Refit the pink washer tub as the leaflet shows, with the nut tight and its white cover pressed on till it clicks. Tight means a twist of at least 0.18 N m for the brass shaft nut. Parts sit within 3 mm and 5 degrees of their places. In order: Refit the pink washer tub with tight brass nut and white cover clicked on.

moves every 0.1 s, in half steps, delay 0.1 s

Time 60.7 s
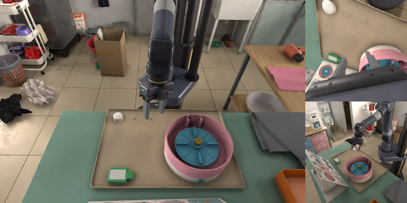C546 R498632361491596473575524562058e512547456

R428498536499426538500
R428500536502428540500
R426502537506430542500
R424504537510430543500
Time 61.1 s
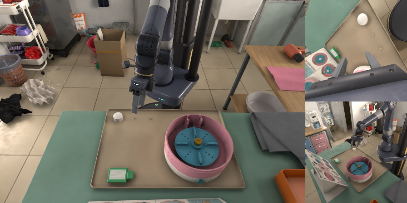C546 R483632369482592466525538589058e511545464

R426514537512432545500
R428530536515432546500
R440550531518438544500
R455564522520446542500
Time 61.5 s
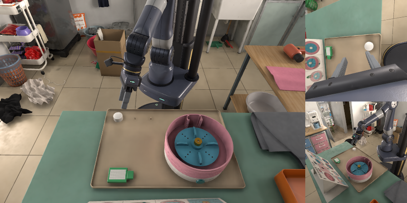C546 R468636377471588463466527590058e512545468

R472562514517458532500
R487548508511472523500
R495532505506484513500
R500520502503492506500
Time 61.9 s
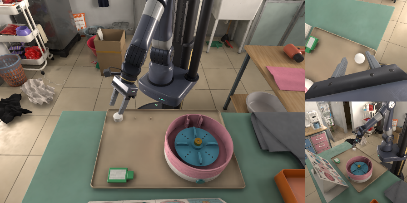C546 R461648380462585463435504576058e509546463

R500510502502496502500
hold
hold
hold
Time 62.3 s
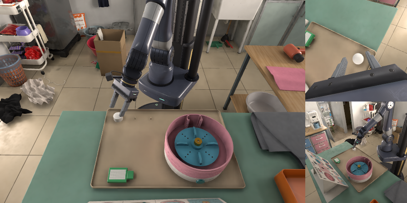C546 R461651381461584463432500573058e508546461

R498522502500502502500
R498542502
R500546502
R500540502
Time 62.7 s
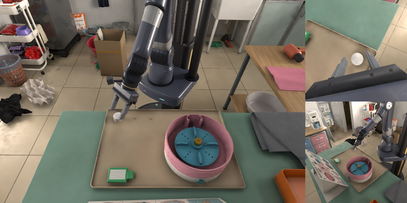C546 R461657381460584464432500574058e507547457

R500522500
hold
hold
R500498502498500500460
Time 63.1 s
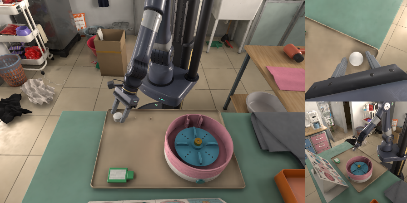C546 R461661381460584464432500574058e505548453

R500500502498500500460
R498500502500500500460
R498500502500500500460
R500498500500500500490
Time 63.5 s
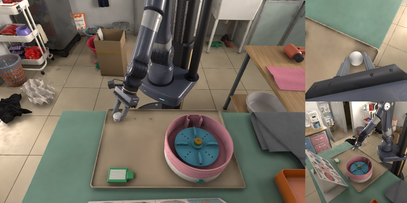C546 R461661381460584463432500574039e505548453

R500498500500500500490
R500498500500500500490
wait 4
R500470502
R502438500500496500500
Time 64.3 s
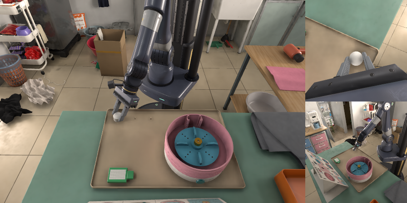C546 R461661381460584463432500574039e505548453

R510408497500488500500
R523394489500482498500
R549398475500476498500
R573414461500474500500
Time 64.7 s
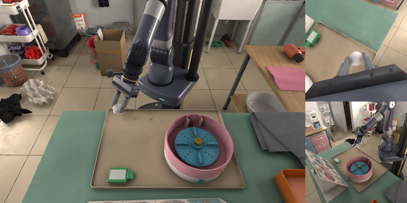C546 R463643380463584460427500569039e511545466

R592444453500472500500
R604470447500470500500
R611488442500468500500
R611498442500470498500
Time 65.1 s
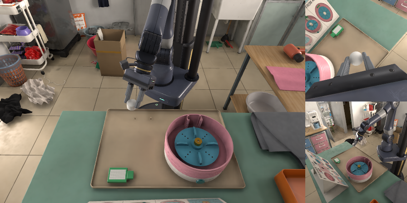C546 R482630369471584454415499552039e513545471

R611502444500470498500
R609502444500470498500
R611502442500470500500
R613502442500470500500
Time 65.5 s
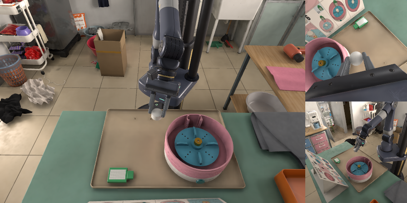C546 R505630357482584449405500532039e514545463

R611504444500472498500
R606510447500474498500
R587518456500480498500
R570526464500484498500
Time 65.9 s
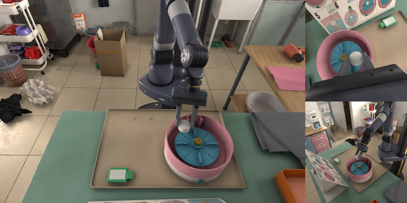C546 R529630344493584447401499512039e518548451

R541528478498490500500
R517526492
R504514499500498498500
hold
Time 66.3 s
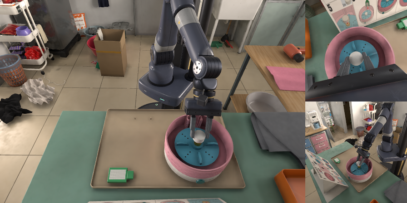C546 R539636338497584446400499504039e522550444

R498500500500500500500
hold
hold
hold
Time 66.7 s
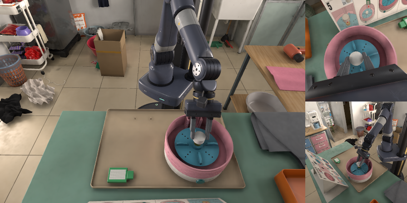C546 R539637338498584446400500504039e522551443

R498502502
R498506502498500500500
R500510502
R500510502
